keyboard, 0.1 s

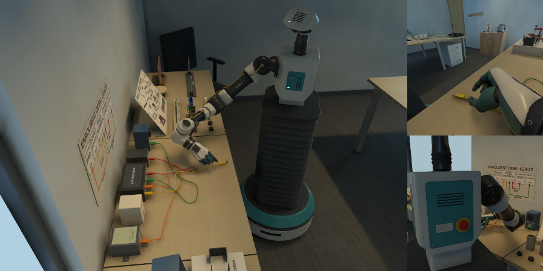R 41 998 1203, 65 75 15, 43 -20 -88, 6, tips 15 32 124, 16 62 126, 6 43 74, -10 41 66, -21 39 59. Base. Camera 1048, -1 58 82, 100 1 0

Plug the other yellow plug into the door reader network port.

-
